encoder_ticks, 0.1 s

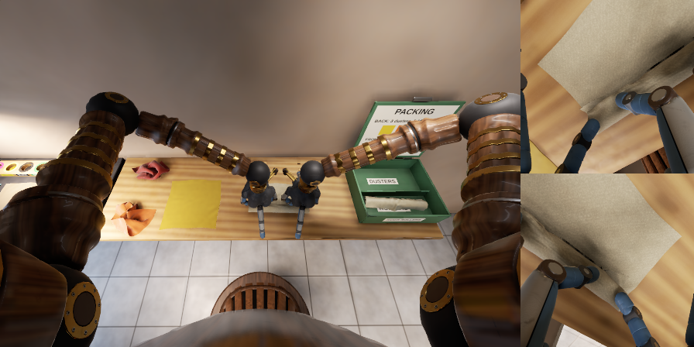R joints 40 88 -133 123 -124 56 12, 495 -170 49, 8 1 -100, -11 -99 -2, 39, tips 0 -29 178, 146 0 158, 0 30 179, -146 0 157. L joints 21 83 -125 115 -120 64 21, 497 5 49, 10 -1 -100, 11 -99 2, 39, tips 0 30 179, 143 0 160, 0 -29 178, -145 0 159. Torso joints 459. Base. Head 0 56. Camera 108 -1 872, 56 0 -83, 0 -100 0
2504,3054,540,3446,637,2690,2181,39,0,-29,178,146,0,158,0,30,179,-146,0,157,2286,2989,627,3356,684,2771,2290,39,0,30,179,143,0,160,0,-29,178,-145,0,159,459,0,0,2048,2047,2686

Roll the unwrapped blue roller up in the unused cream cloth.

2499,3051,538,3439,639,2692,2179,44,0,-33,180,146,0,157,0,30,179,-146,0,158,2281,2987,626,3347,688,2773,2286,42,0,32,180,147,0,156,0,-30,178,-147,0,157,459,0,0,2048,2048,2686
